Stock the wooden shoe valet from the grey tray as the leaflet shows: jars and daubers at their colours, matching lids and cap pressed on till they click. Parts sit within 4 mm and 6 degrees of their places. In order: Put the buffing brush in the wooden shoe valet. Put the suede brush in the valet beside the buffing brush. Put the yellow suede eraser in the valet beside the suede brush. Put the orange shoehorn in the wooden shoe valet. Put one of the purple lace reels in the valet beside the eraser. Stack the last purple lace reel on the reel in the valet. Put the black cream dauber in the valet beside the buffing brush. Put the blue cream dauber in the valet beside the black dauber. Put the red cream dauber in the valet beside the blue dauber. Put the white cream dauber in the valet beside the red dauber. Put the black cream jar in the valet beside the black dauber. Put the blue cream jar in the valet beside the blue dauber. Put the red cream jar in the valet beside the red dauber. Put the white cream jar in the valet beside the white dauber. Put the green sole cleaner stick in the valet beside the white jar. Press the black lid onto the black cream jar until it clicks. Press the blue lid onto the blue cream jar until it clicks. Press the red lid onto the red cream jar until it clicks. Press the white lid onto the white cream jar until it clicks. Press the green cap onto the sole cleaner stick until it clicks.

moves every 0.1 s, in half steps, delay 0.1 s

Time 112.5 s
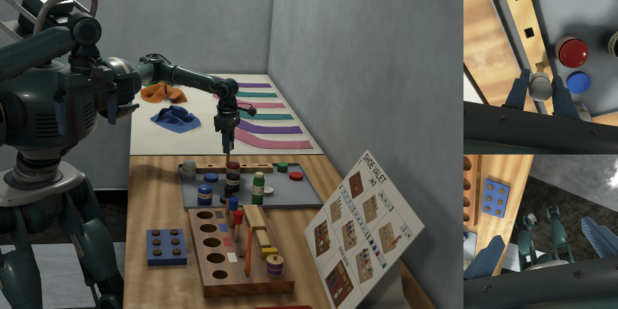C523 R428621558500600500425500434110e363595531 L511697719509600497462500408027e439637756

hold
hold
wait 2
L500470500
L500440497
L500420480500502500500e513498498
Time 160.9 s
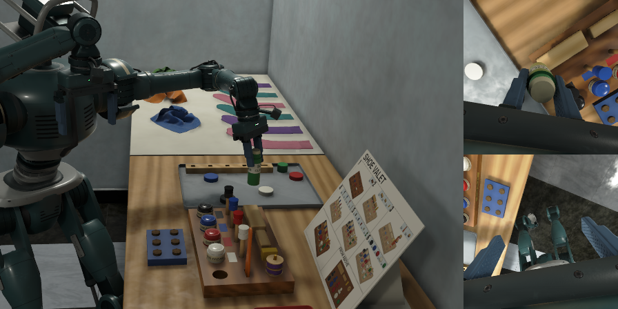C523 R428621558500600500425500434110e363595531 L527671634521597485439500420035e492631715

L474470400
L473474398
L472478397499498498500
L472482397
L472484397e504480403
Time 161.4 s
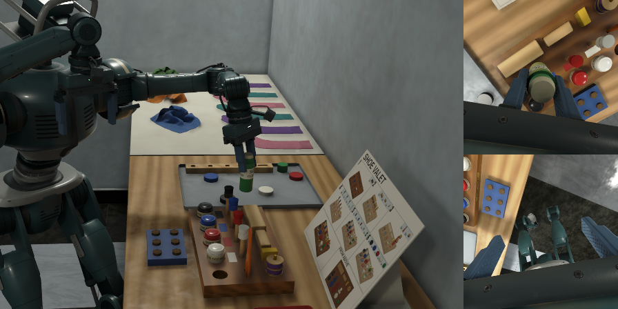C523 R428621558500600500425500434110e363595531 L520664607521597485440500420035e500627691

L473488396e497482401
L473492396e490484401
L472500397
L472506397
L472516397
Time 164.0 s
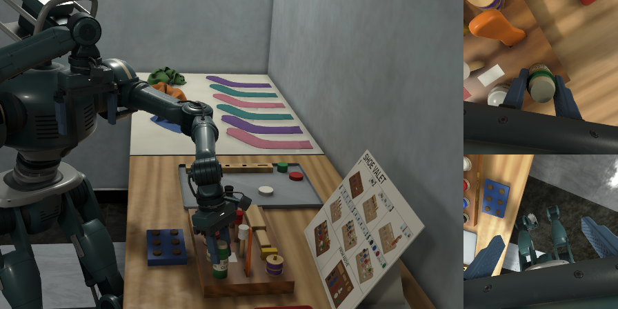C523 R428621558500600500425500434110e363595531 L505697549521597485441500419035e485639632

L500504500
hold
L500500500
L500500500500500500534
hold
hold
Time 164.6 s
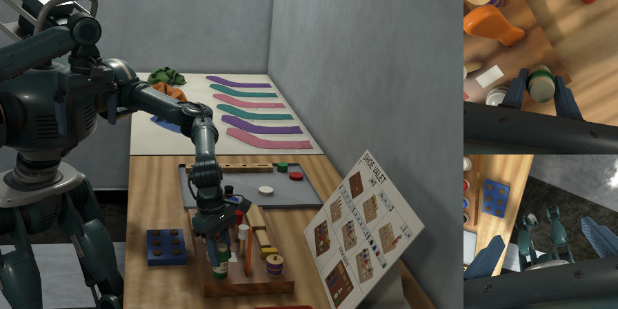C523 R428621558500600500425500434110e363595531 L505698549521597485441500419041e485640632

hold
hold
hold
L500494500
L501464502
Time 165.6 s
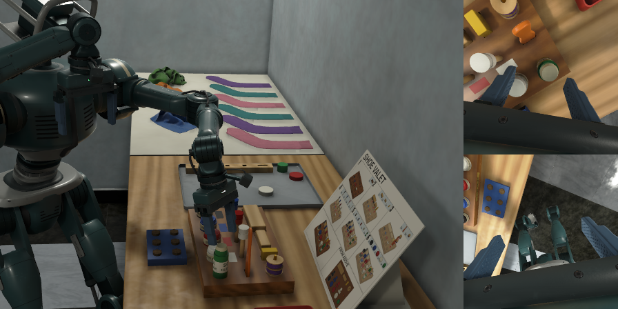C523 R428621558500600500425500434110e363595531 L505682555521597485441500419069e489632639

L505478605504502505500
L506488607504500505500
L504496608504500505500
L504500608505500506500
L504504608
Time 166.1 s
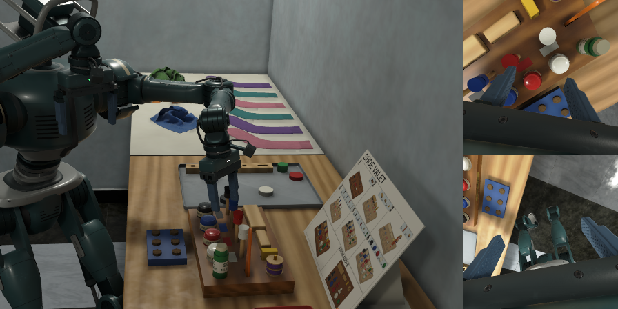C523 R428621558500600500425500434110e363595531 L506676582518598487440500420069e499629664

L506508610504500505500
L506508610504500505500
L504506608506500505500
L504506608
L506508607504502505500e477502601
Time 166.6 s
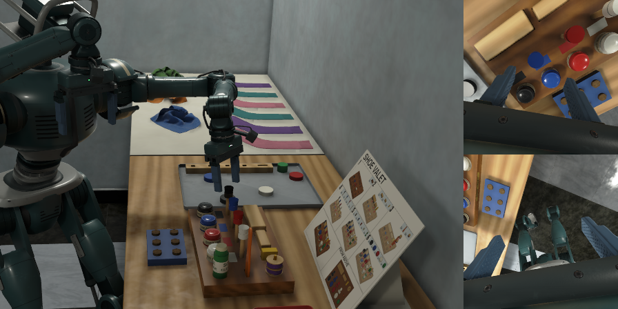C523 R428621558500600500425500434110e363595531 L508677610514598489440500420069e500631691

L506510607504502505500e470502598
L505514605504500505500e462502594
L505520605504500505500
L505526602504500505500
L505540598504500505500
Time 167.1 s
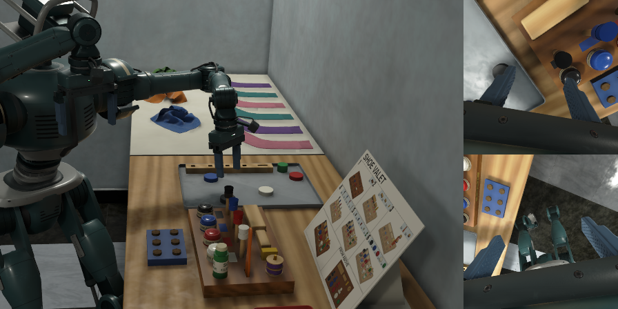C523 R428621558500600500425500434110e363595531 L509680639510599492439500421069e491632718

L503556589
L504572574504500502500
L501582556
L502584533
L502574516
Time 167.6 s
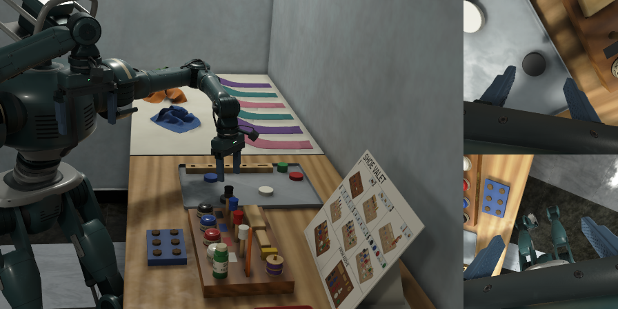C523 R428621558500600500425500434110e363595531 L510696660508600494439500421069e479634734

L502544506
L500516503
L500500500500500500500
hold
L500502500
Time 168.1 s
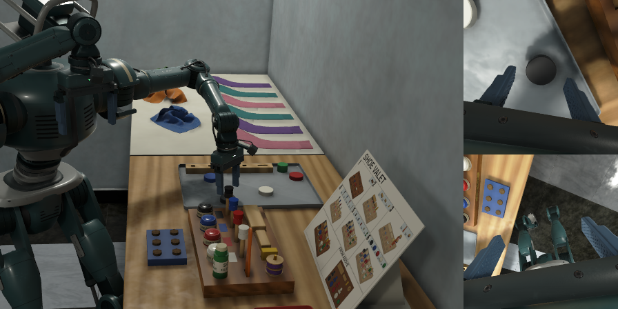C523 R428621558500600500425500434110e363595531 L510707662508600494439500421069e479635734

L499518498
L499536498
L502544499501502502500
L502538499
L500524500500500500500
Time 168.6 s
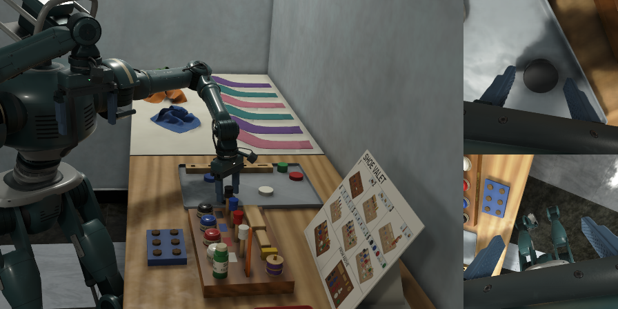C523 R428621558500600500425500434110e363595531 L510714662507600495439500421069e480636732

hold
hold
hold
L500500500500500500460
L500500500500500500460
L500500500500500500460
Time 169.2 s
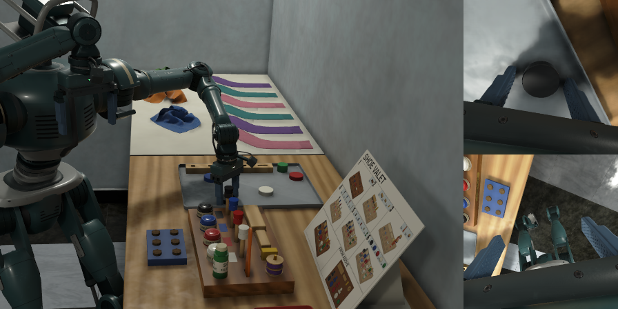C523 R428621558500600500425500434110e363595531 L510716662507600495439500421064e481636732

L500500500500500500460
L500500500500500500460
L500500500500500500490
L500500500500500500490
L500500500500500500490
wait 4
L497474492500498500500
L491448481500492500500
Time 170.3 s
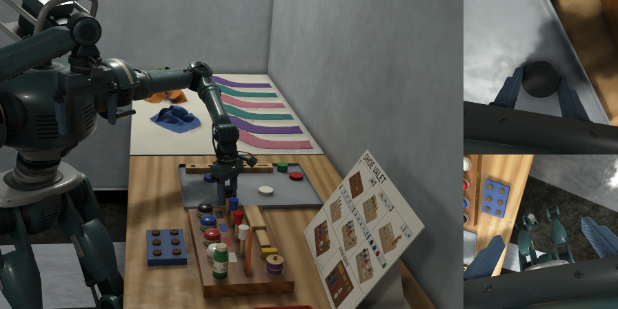C523 R428621558500600500425500434110e363595531 L510716662507600495439500421048e481636732

L484432465500486500500
L478426449500480500500
L474424440500476500500
L471426437501474502500
Re500500500 L472428434501474502500e539488445
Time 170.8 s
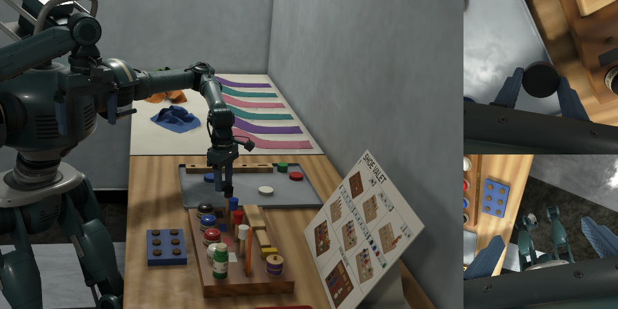C523 R428621558500600500425500434110e363595531 L506698652508600495451500413048e484635728

L472430431500474500500
L469438426500470500500
L466454423500468500500
L469490426500470500500
L472532434498474501500
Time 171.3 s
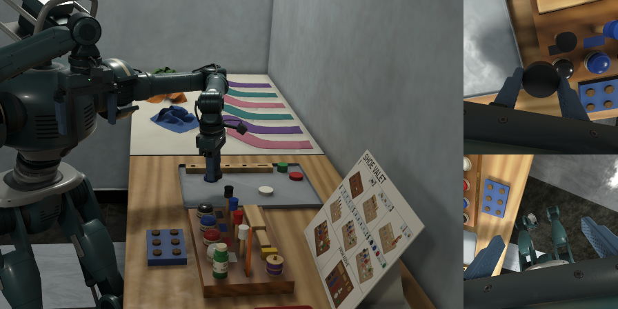C523 R428621558500600500425500434110e363595531 L498681633509600498475500403048e495632710

L481562457498482501500
L490572480
L496564495500498500500e502516489
L499546498
L502522499
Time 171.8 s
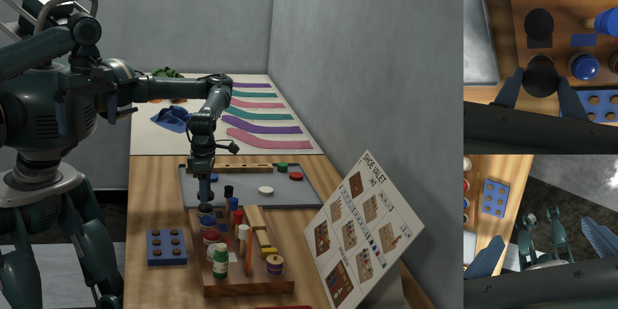C523 R428621558500600500425500434110e363595531 L493695623508600499489500401048e499636699

L501508502
hold
hold
L499502498
L499506498
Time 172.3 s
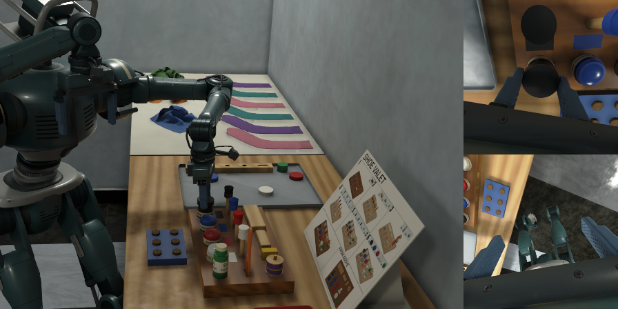C523 R428621558500600500425500434110e363595531 L493698623508600499489500401048e499637699

L500512500
L500514500
L500516500
L500518500
L500520500
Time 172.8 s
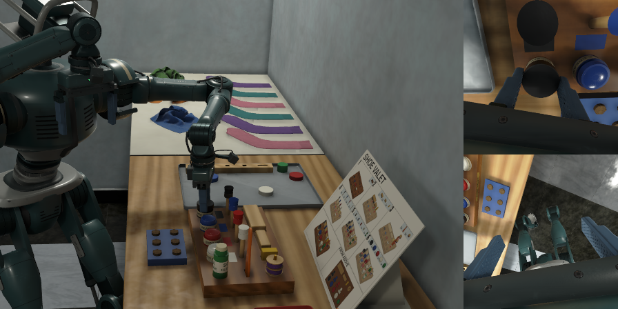C523 R428621558500600500425500434110e363595531 L493702623508600499489500401048e499638698

L500520500
L500526500
L500530500
hold
L498526501
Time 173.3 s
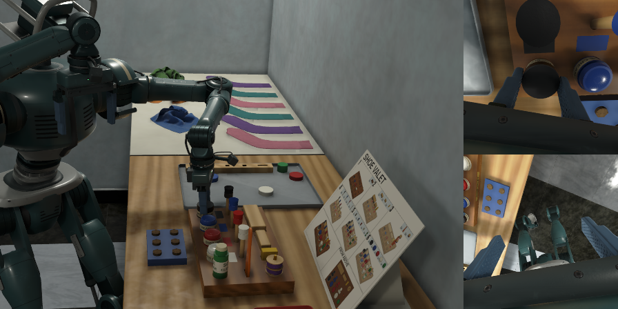C523 R427621558500600500425500434110e363595531 L493703623509600498489499401048e499639698

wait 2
L498512501
L498502501
L498496501
L498490501
L500488500
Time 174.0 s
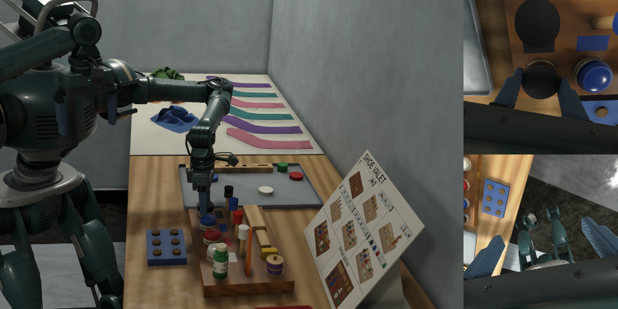C523 R428621558500600500425500434110e363595531 L493703623508600499489500401048e499639698

hold
hold
hold
L500506500
L500510500
L500508500
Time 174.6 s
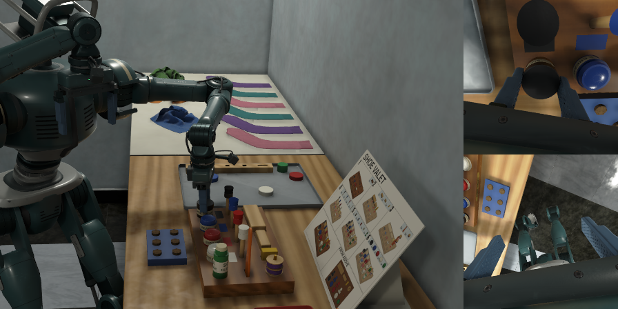C523 R428621558500600500425500434110e363595532 L493702623508600499489500401048e499639698

hold
hold
L500500500500498500521
hold
hold
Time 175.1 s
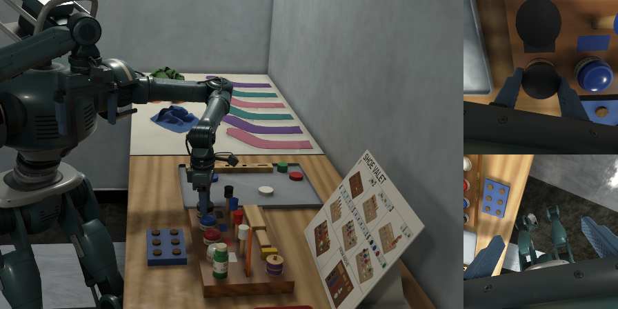C523 R428621558500600500425500434110e363595531 L493703623508600499490500401052e499639698

hold
hold
hold
L500494503
L500466507500504500500
L501440522500508500500
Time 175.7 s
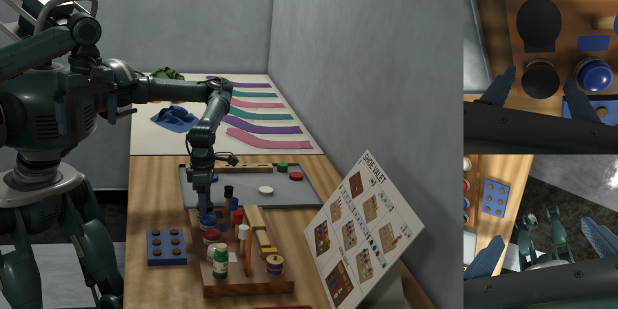C523 R428621558500600500425500434110e363595531 L493702623508600499490500401069e499639698

L503450555498516501500
L503478589500526503500
L503498606501532504500
L503508609502534503500
L504512608502532503500
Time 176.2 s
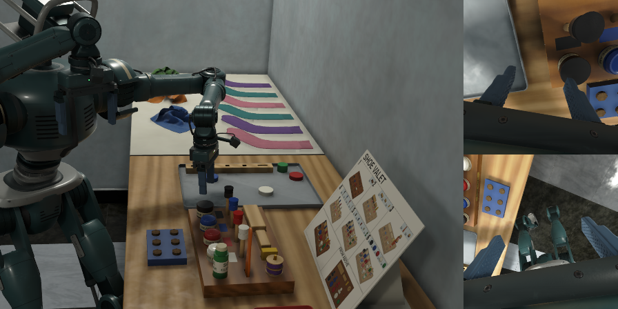C523 R428621558500600500425500434110e363595531 L494693640507600497472499404069e491636717

L504514608502532503500
L504516608502532503500
L504516608502534503500
L504516608502534503500e412492566
L504516608504532502500e413494554
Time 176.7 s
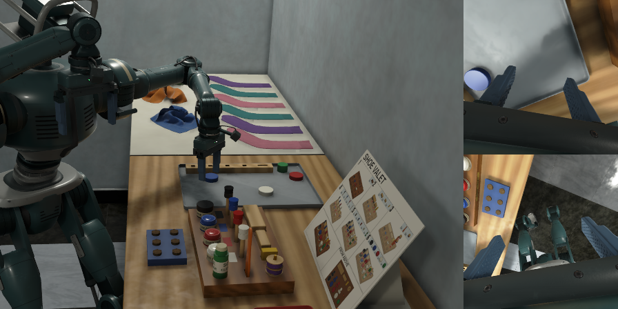C523 R428621558500600500425500434110e363595531 L495697669503600497445500417069e470633742

L506520607504532502500e414492548
L504524604504532502500e423490534
L504532586502526503500
L503536565501520502500
L503526535503512500500
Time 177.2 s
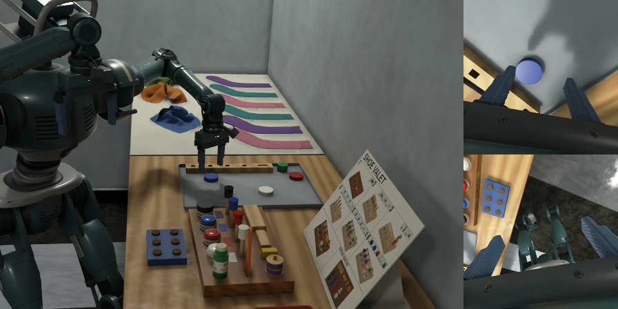C523 R428621558500600500425500434110e363596532 L496704696501600499424500435069e449631753

L501510512502504499500
hold
hold
L499512498
L499524498
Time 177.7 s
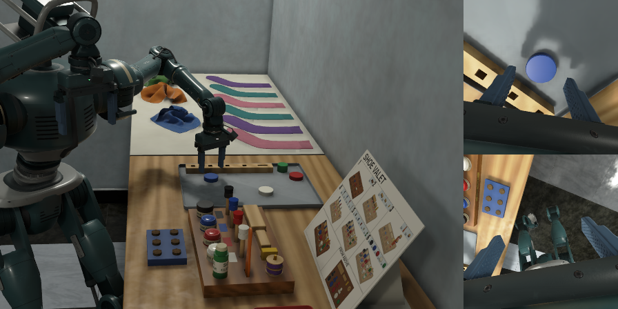C523 R428621558500600500425500434110e363595532 L496707701501600500421501439069e447630754

L500530497
L499532498
L500530500
L501524502
L500514500
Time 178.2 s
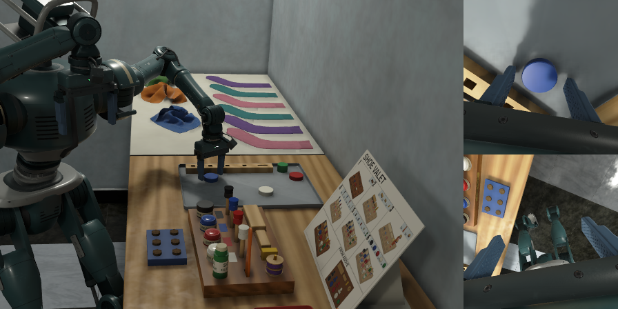C523 R428621558500600500425500434110e363595532 L496714700501600500421501439069e450630753

hold
hold
L500500500500500500460
L500500500500500500460
L500500500500500500460
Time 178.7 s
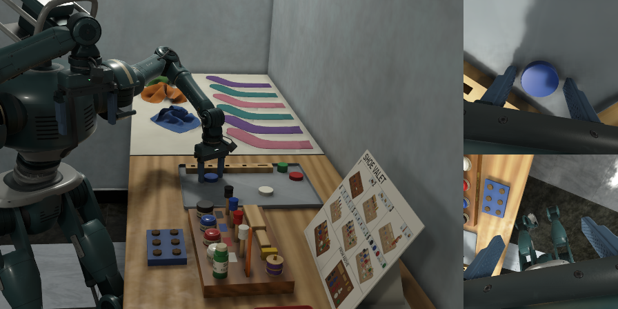C523 R428621558500600500425500434110e363595532 L496716700501600500421501439063e451630752

L500500500500500500460
L500500500500500500490
L500500500500500500490
L500500500500500500490
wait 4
L501476484e502510499
L501454464500498500500
